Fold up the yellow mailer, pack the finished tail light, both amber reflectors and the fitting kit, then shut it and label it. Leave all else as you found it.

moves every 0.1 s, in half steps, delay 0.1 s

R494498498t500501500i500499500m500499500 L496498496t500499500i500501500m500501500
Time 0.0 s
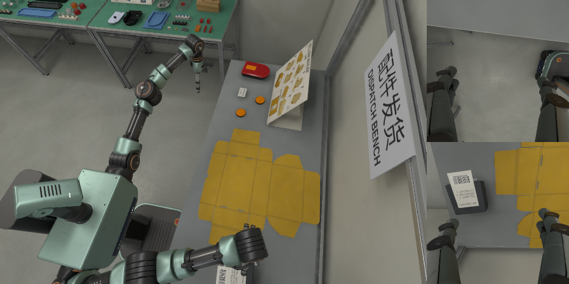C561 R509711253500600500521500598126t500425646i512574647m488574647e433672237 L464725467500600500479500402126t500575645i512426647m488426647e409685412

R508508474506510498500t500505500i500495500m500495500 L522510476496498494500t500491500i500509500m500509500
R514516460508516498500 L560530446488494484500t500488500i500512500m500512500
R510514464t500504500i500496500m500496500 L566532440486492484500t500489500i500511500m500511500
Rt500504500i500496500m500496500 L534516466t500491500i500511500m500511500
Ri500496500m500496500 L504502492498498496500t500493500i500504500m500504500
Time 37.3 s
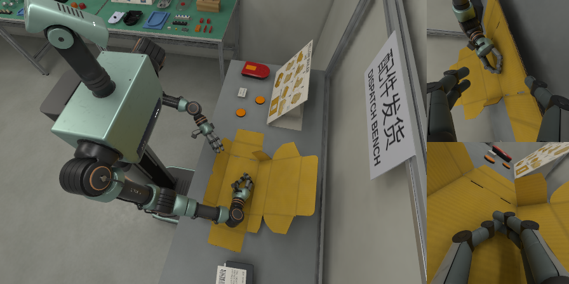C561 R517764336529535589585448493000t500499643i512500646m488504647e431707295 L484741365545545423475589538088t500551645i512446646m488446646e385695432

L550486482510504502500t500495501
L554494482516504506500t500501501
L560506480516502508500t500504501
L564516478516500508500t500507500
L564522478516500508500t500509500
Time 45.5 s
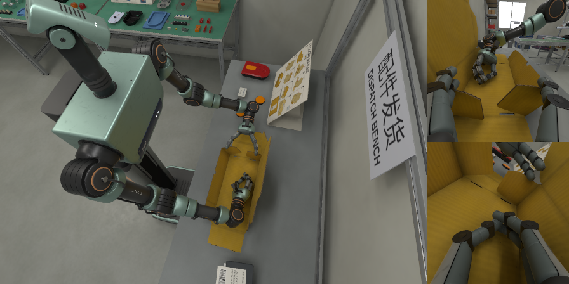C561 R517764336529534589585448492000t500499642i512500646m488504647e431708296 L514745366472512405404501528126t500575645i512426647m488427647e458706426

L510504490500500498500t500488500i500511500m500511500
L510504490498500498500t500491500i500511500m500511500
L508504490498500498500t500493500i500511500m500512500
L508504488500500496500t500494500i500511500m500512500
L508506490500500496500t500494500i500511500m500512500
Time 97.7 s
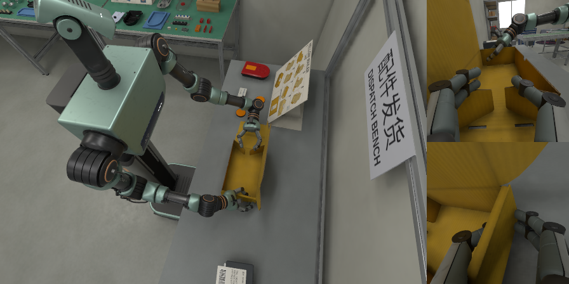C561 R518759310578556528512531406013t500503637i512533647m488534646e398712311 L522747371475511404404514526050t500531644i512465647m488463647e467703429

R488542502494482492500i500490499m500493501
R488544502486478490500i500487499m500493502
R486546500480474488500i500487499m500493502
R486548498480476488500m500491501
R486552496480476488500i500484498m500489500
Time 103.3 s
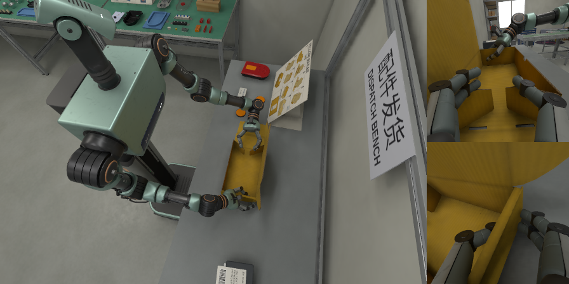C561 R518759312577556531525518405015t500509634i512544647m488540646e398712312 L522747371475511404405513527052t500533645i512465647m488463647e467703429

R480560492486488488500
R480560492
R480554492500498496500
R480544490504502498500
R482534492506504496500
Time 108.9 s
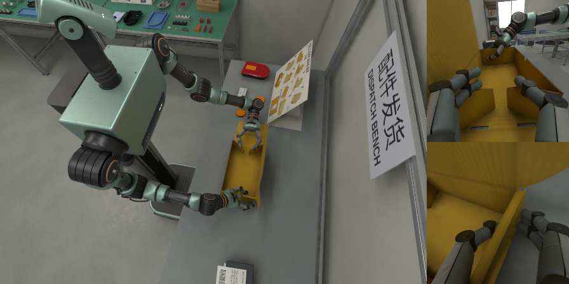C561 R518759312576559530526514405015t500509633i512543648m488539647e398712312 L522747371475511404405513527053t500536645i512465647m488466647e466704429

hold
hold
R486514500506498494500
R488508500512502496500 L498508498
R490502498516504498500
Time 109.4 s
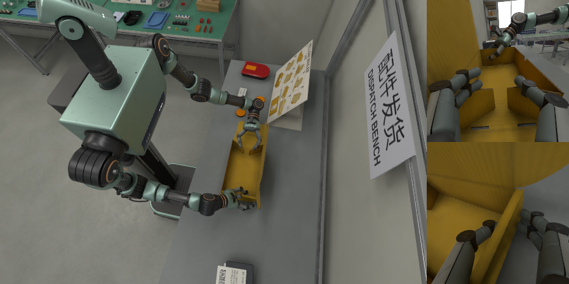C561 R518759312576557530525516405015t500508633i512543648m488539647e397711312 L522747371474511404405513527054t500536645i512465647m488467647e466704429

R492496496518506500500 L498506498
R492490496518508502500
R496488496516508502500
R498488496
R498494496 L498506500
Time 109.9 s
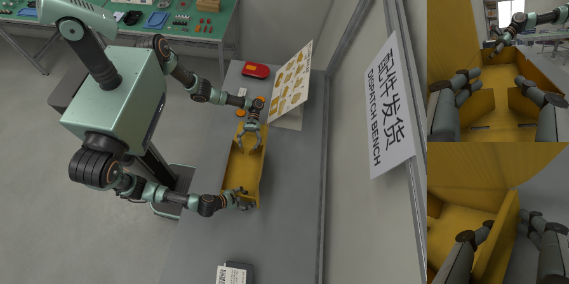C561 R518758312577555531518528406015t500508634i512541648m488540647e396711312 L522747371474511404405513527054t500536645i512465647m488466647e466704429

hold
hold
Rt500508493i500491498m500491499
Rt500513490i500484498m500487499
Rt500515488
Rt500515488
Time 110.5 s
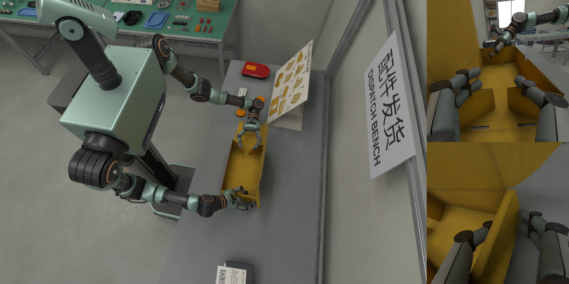C561 R518757312578554531517530406015t500508635i512540648m488539647e396711311 L522747371475511404405513527054t500536645i512465647m488466647e466704429

Rt500515488
Rm500487499
Rt500516486
hold
hold
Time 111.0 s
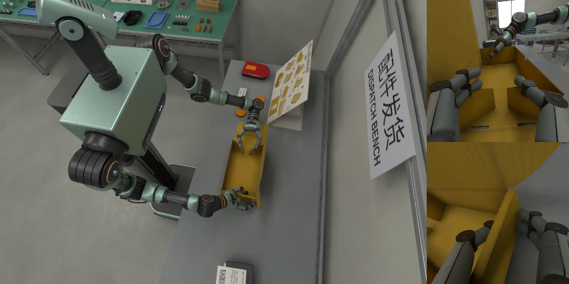C561 R518757312578554531517530406014t500509635i512540648m488540648e396711311 L522747371475511404405513527054t500536645i512465647m488466647e466704429

hold
R496510500
R496522502
R494530504
R492538506
R490548506
R490556508
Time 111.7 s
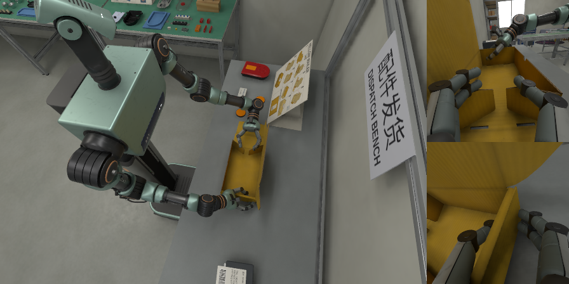C561 R518759312579553530517528405013t500509635i512540648m488539647e396711312 L521747371475512404405513527053t500535645i512465647m488466647e466704429

R490554508
hold
R490548508506494500500
hold
hold
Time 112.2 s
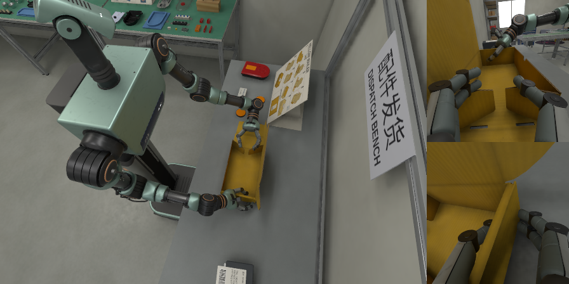C561 R518760312578556529514528405013t500509635i512539648m488539647e397711312 L521747371475511404404513527053t500534645i512465647m488465647e467704429

Rt500496504i500507500m500511500
Rt500478513i500513500m500516500
Ri500516499m500516499
Rt500481509m500516499
Rt500490500i500500499
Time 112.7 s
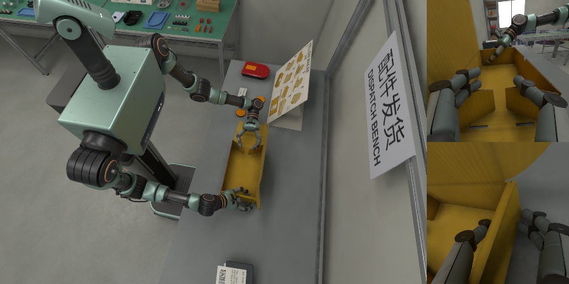C561 R517761312577557529514529405034t500494645i512549648m488540647e398711312 L521747371475511404404513527053t500534645i512465647m488465647e466704429

Rt500490500i500494500m500516499
Rt500490499
Rt500483502m500516499
Rt500479502i500498500
hold
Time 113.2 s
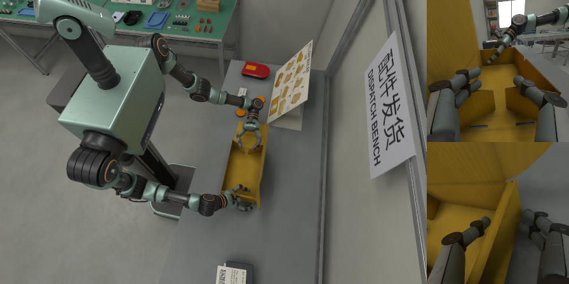C561 R518761312577557530515529406051t500477648i512548647m488541646e398712312 L521747371475511404404513527053t500534645i512465647m488465647e466704429

hold
Rt500479498m500511500
R490538506t500485499m500509500
R486516504t500493496i500498499m500500501 L504496500t500504501i500499500m500498500
R482488504t500505497m500496500 L504486506t500506501i500496500m500496500
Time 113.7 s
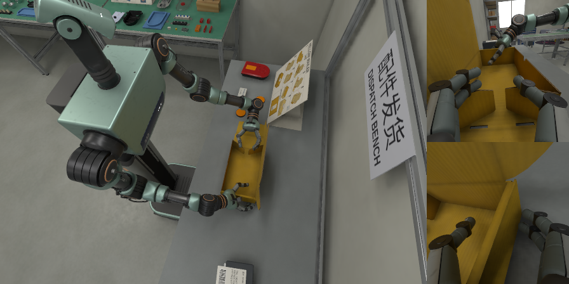C561 R517761312577557530515529406078t500449648i512547647m488541646e398712312 L521747371475511404404513527053t500534645i512465647m488465647e466704429

R478452502502492486500t500514498i500492500m500494500 L504476512t500507501i500495500m500494500
R476416498498490478500t500520498i500487500m500488499 L502466518500496498500t500505500i500495500
R474404496492486474500t500501499i500500501m500505500 L500464526502486496500
R472410498488480472500t500495500i500504500m500509500 L504464532506476496500
R464442518484472464500 L508470534506474496500
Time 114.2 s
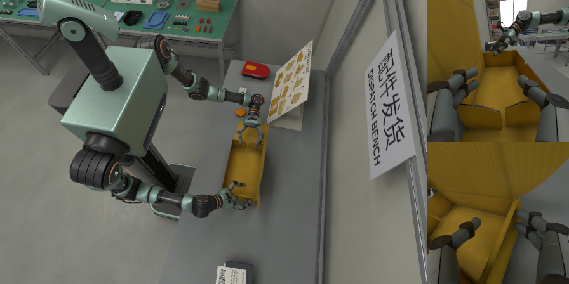C561 R513747312579550534524525406055t500464645i512538647m488535646e389711311 L523742375479513403404513523065t500542646i512460647m488460647e461705435

R454478538480466456500m500504500 L512474532506474496500
R450508552478466454500t500498500 L512480530504474496500
R450524554478468456500 L510482528504476496500
R462540544484476466500 L510488526504480496500
R478554522492484478500 L512492524504484498500
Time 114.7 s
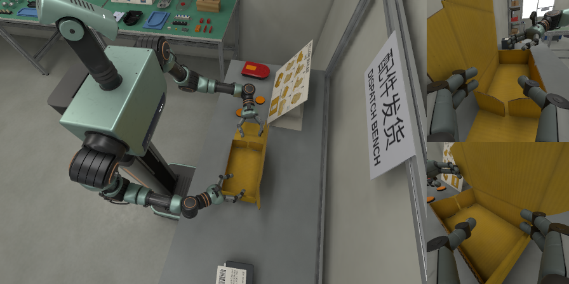C561 R502741321582529549553496415072t500455646i512544647m488545646e379708310 L526735383501519402401516502066t500542646i512459647m488459647e449705448

R494548504496492490500 L522496514502486498500
R498528496 L536494500498488498500
R496528498 L550494492496488500500
L556494488496488500500
L558494488498488500500
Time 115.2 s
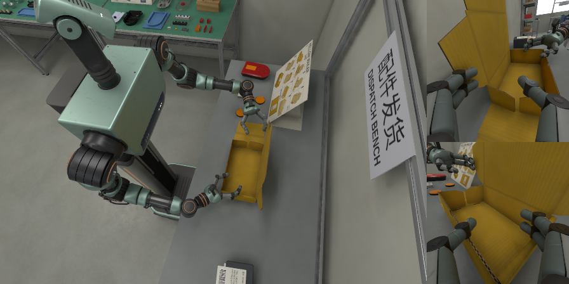C561 R500746324581522554557488419072t500456645i512544647m488545646e380708310 L533733386514519403402517490066t500542646i512459647m488459647e449704450

Rt500498500 L556492488498488500500
Rm500499500 L538500508508496484500m500498500
L514516538524508458500m500497500
L496528564538516440500
Rm500499501 L486532574542518432500
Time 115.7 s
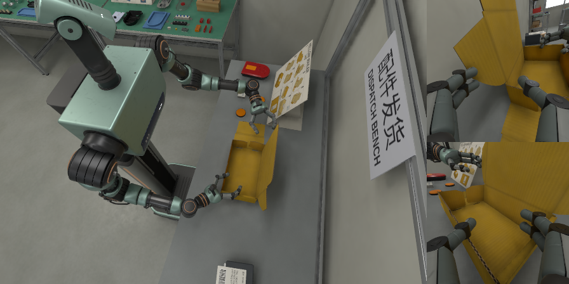C561 R500746324581522554557489419072t500455645i512544647m488544646e380708310 L544733389521521405406531487065t500542646i512459647m488460647e455703449

Rt500498500 L482532574544520430500
L478534576546522428500m500500499
L476532572544522432500
L472534570544520432500
L478540560540518436500
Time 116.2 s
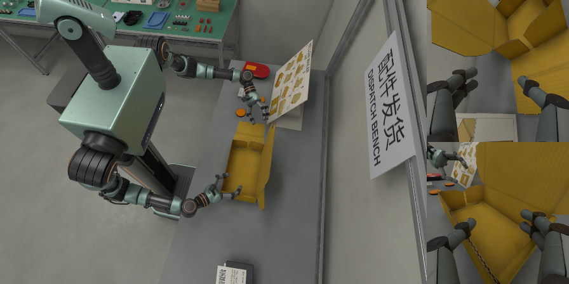C561 R500746324581522554557489419072t500455645i512544647m488545647e380708310 L538742409525544414442578523066t500542646i512459647m488459646e448697463

Rm500499500 L490548546534516444500m500500501
L502540524522512464500
L506522508512506484500
Rt500497501
Rm500498500
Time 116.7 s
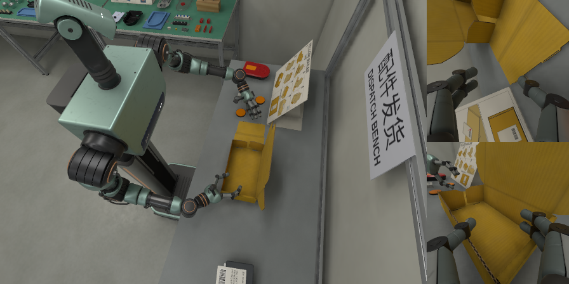C561 R500746324581522554557489419073t500455645i512544647m488545647e380708310 L536751419534552422479585548066t500542646i512459647m488459647e442694468

hold
hold
Rt500498500
L506502494
L508502494
hold
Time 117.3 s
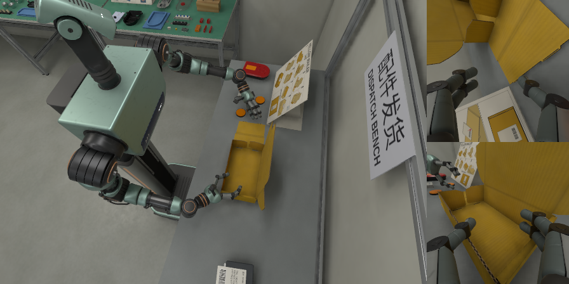C561 R500746324581522554557489419073t500454646i512544647m488544647e380708309 L536752419534553422479585548066t500542646i512459647m488459647e442694468

hold
hold
Rm500499500 L500516496
Rm500499499 L500530494500498500500
L500534494
L502526492
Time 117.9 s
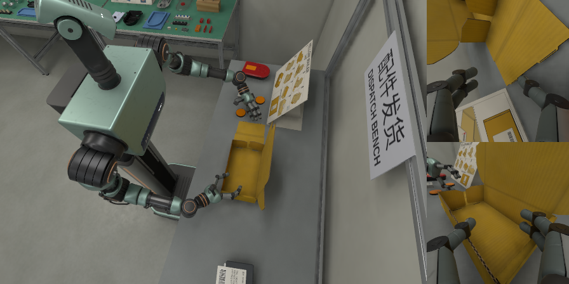C561 R500746324581522554557489419073t500454646i512544647m488544646e380708309 L536756419535552422479585548066t500542646i512459647m488459647e442696466

Rt500498499 L500516488
L498508482
Rm500500501 L496506482t500503500
Rt500498500 L498504484t500504500
L496498482
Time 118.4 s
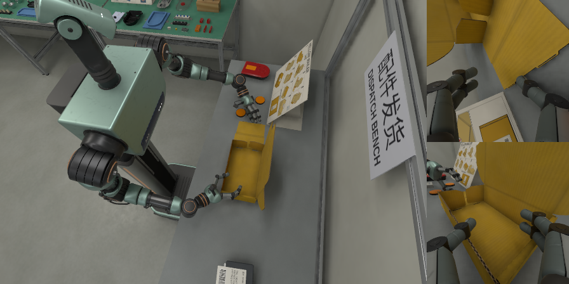C561 R500746325581522554557489419072t500455645i512544647m488545646e380708309 L536758417535553423479585549063t500539645i512459647m488459647e442698463

L496492480t500505501
L496488482
Rt500497501 L494486484
Rm500498501 L494486484496500504500
Rt500497501 L496484486t500496500
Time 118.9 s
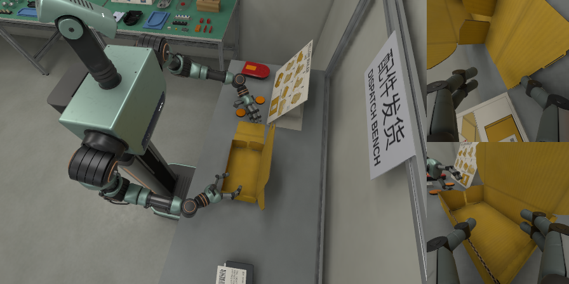C561 R500746324581522554557489419072t500455645i512544647m488545647e380708309 L536755415536554423480584550072t500548646i512459647m488459647e441697464

L494484486t500494500
Rm500498500 L494482484t500493500
Rt500497500 L494480482t500492500
L494478478t500492500
L494476476t500491500
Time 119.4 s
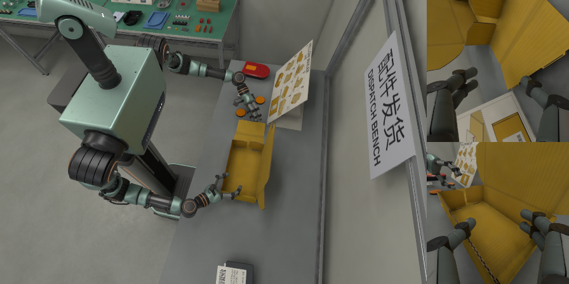C561 R500746324581522554557489419073t500455646i512544647m488544647e380708309 L536751415535554424480584550070t500546645i512459647m488459647e440695467

L492472472t500491501
L492472468t500491501
L492474464
L494478462t500496500
Rm500498499 L496482460494500504500t500499500
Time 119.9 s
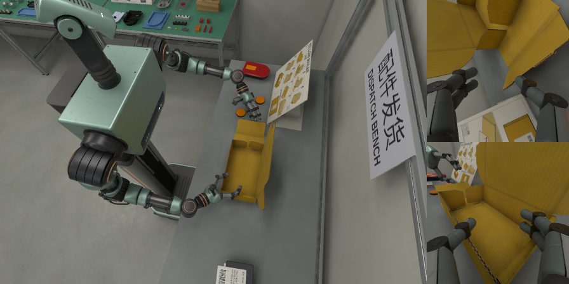C561 R500746324581522554557489419072t500455646i512544647m488544647e380708309 L534744410535554423479584550061t500537646i512459647m488459647e439693470

L496494452496498514500t500502500
L498504444496494526500t500505501
L506510446490482544500t500507501
L514510460482468556500t500505500
Rm500500501 L518514474478460564500t500504500
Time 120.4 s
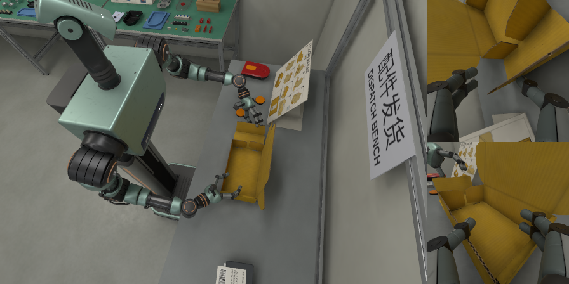C561 R500746324581522554557489419073t500454645i512544647m488543646e380708309 L533743400529557423457580543064t500540646i512459647m488459647e440698463

L516520482476456566500
L516522498476458562500t500503500
L516522514476458556500
L518526536476462550500
L518534550476462546500
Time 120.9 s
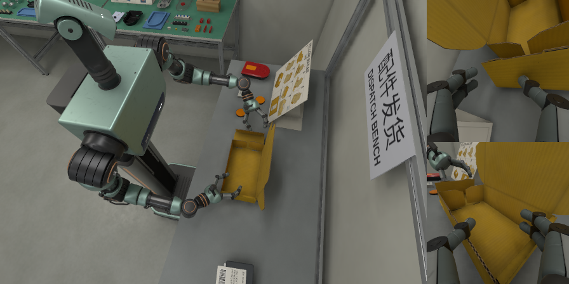C561 R500746324581522554557489419073t500454645i512544647m488544647e380708309 L537748400527555421413550505067t500543646i512459647m488459647e444701457

L516546554476464542500
Rt500498500 L512554546478466534500
L506558528480472522500
L500552508486480512500
L498534500492488506500
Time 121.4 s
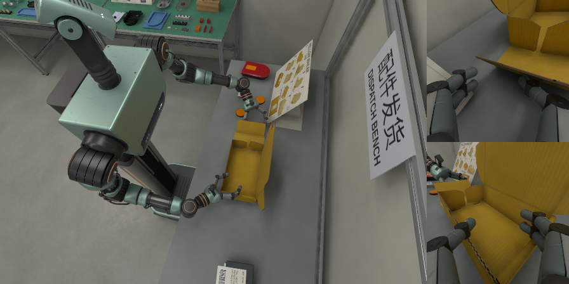C561 R500746324581522554557489419073t500454645i512544647m488544647e380708309 L539760411534548419406520473067t500543646i512459647m488459647e447701457

L502512498t500499500
hold
hold
L498486486496496508500
L494470474488490516500
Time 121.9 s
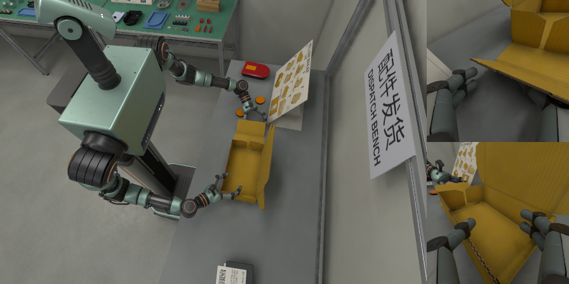C561 R500746324581522554557489419073t500454645i512544647m488544647e380708309 L539763411536547419407518469067t500543646i512459647m488459647e447702455

L488458468482486526500
Rt500498501 L488456466478486534500
L486458460480486536500
Rm500499500 L484462454484486538500t500503500
L482470450488488536500
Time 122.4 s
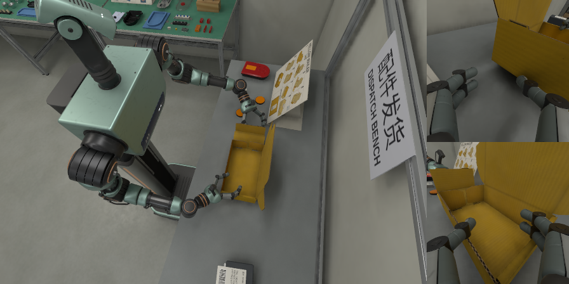C561 R500746324581522554557489419073t500454646i512544647m488544647e380708309 L536752403534543416410488457064t500540645i512459647m488459647e442701457

L480478448490488534500t500504501
Rt500498500 L480486446492488534500
L480490444494488534500t500505501
L482494440496484538500t500504500
L484496442498480542500
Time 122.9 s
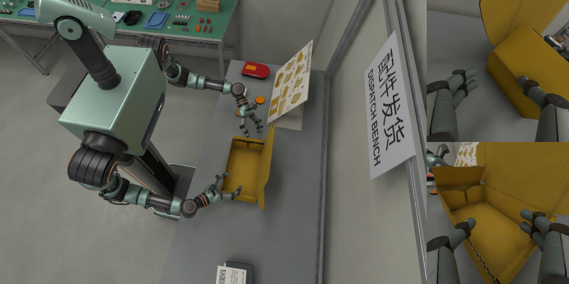C561 R500746324581522554557489419073t500455646i512544647m488545647e380708309 L530747390530546416424459450066t500542646i512459647m488459647e437703454

Rt500498499 L490492448498480538500
L494488456498484530500
L500490458500490516500
L504496458504496504500
L506510462510502492500
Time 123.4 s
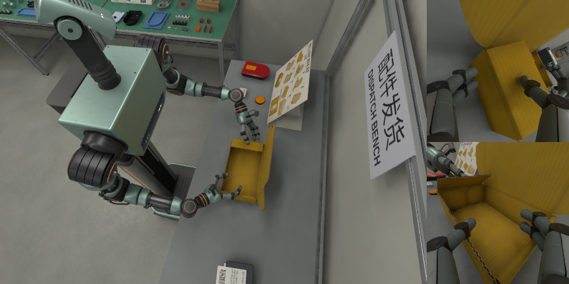C561 R500746324581522554557488419072t500455645i512544647m488544647e380708309 L528745378529552420443442442068t500544646i512459647m488459647e435707445

L506522470516502486500t500499500
Rt500498501 L508518474522484490500
L508508478524468500500t500498500
L506500486516472502500
Lt500498500
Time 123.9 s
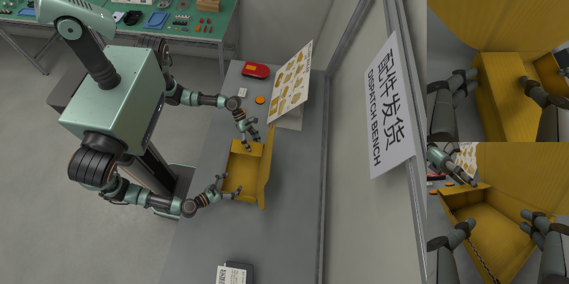C561 R500746324581522554557489419072t500455646i512544647m488544647e380708309 L529748372541562433449455427068t500544646i512459647m488459647e430711432

Rt500498500 Lt500498500
Lt500498500
Lt500497499
hold
hold
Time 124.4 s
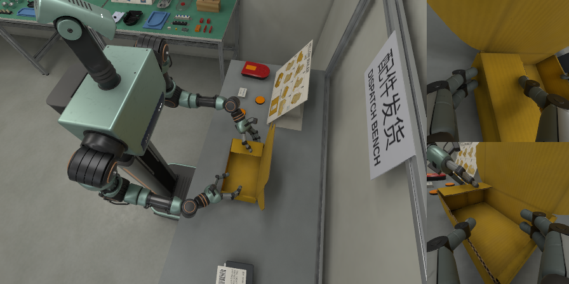C561 R500746324581522554557489419073t500455646i512544647m488544647e380708309 L529748372542563435450456425067t500542645i512459647m488459647e428711430

hold
L506508496502500496500t500495501i500504500m500504500
L510516494502500490500t500494501i500505500m500505500
L512520494500502488500
L512520496500502488500t500499500i500501500m500501500
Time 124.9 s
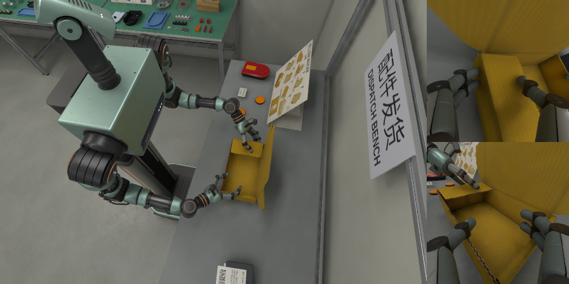C561 R500746324581522554557489419073t500455646i512544647m488544647e380708309 L530750372545561435448458425061t500539646i512462647m488461647e427712429

L514520498500502488500t500495499i500503499m500504499
L514518496500502488500m500503499
L514518498502502488500t500493499i500504499m500505499
L512518496502502488500i500504500m500504500
L512520496500502488500t500494500i500504500m500504500
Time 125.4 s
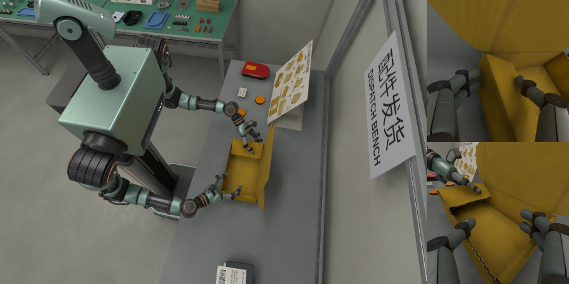C561 R500746324581522554557489419073t500455646i512544647m488544647e380708309 L532754372550556434443464426054t500536645i512465646m488465646e427712428

L512520496500502488500t500494500i500505500m500505500
L510514496i500505500
Lt500494499i500506500m500505500
Lt500497500i500504500
Lt500498500i500502500m500502500
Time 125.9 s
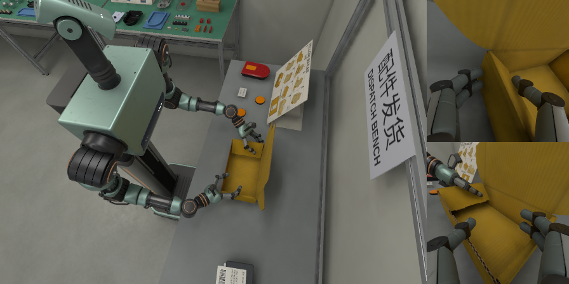C561 R500746324581522554557489419072t500455646i512544647m488544647e380708309 L534756372553553434440469427046t500531645i512469646m488468646e427712428

Lt500499500m500501500
Lt500492500i500505500m500503500
Lt500490502i500508501m500505501
Li500509501m500507501
Rm500498501 Li500509501m500509501
Rt500497500 Li500511500m500510500
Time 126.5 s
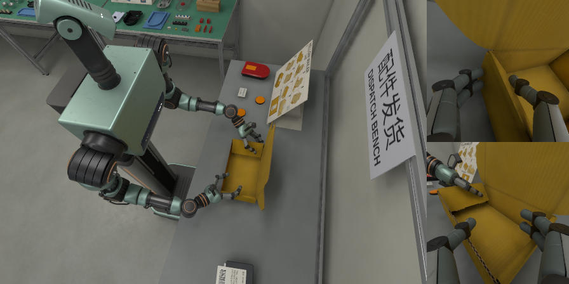C561 R500746324581522554557489419072t500455646i512544647m488545647e380708309 L534756372553553434440469427039t500525647i512470647m488469647e427712428

Li500512498m500510499
Li500512497m500509497
hold
Rm500498500
hold
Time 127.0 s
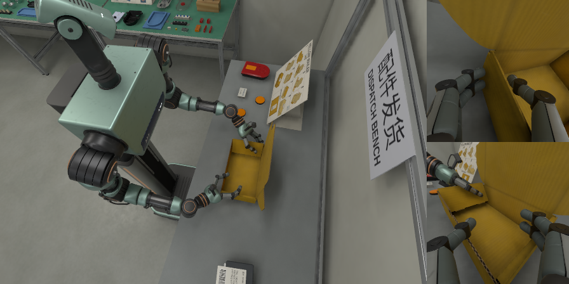C561 R500746324581522554557489419072t500455645i512544647m488545647e380708309 L534756372553553434440469426035t500524648i512472647m488472647e427712428

hold
Lt500480494i500499499m500497500
Rm500498499 Lt500479493i500499498m500495500
Lm500495499
Li500503498
